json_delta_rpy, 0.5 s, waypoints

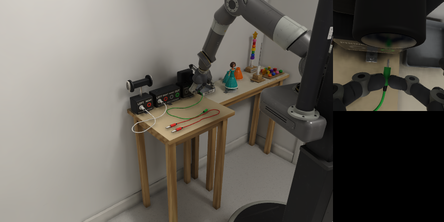R 735 168 48, 45 -4 -89, 33 -92 21, 3, tips 0 -17 159, 30 95 176, 0 9 160, -30 95 176. Camera -629 768 703, 85 -24 -47, -29 -96 -4

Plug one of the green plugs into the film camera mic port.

{"arm": {"position": {"x": 6.3, "y": 0.1, "z": -2.8}, "rotation": {"roll": 0.0, "pitch": 0.2, "yaw": 0.5}, "grip": 0.00, "thumb": {"thumb_x": 0.0, "thumb_y": 12.5, "thumb_z": -9.5}, "index": {"index_x": 0.0, "index_y": -6.3, "index_z": 2.4}, "middle": {"middle_x": 0.0, "middle_y": -16.0, "middle_z": -9.5}, "ring": {"ring_x": 0.0, "ring_y": -6.3, "ring_z": 2.3}}}
